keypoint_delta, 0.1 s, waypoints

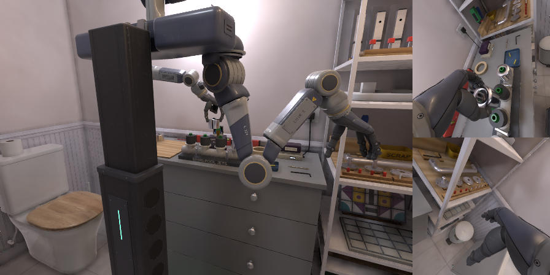R 425 200 603, -1 100 0, 100 1 2, 96, tips 15 -12 123, 21 106 124, 4 106 125, -13 107 122, -28 104 102. L 40 166 1074, 0 100 0, -96 0 -28, 52, tips 15 -12 124, 24 -79 125, 6 -79 125, -10 -43 56, -22 -42 51. Base. Camera 388, 0 24 97, 100 1 0

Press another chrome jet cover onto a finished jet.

R499500500 L528516483515499505488499496t502477496i499512498m500511497r500500500l501501501 B500500500
